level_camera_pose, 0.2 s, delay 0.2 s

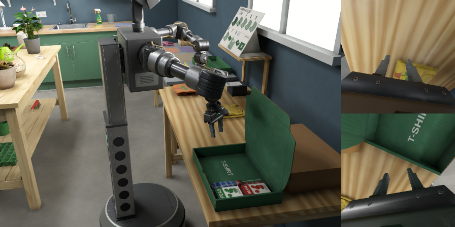R 208 726 1388, 15 99 2, -71 12 -70, 49. L 187 727 1997, 2 99 -14, 99 0 16, 44. Base. Camera 1658, -1 41 91, 100 2 0
R552681597515599502429512430049 L547682749502599486599500516044 B500500500

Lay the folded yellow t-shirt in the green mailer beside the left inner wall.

R551681614512599502419511442049 L547682748
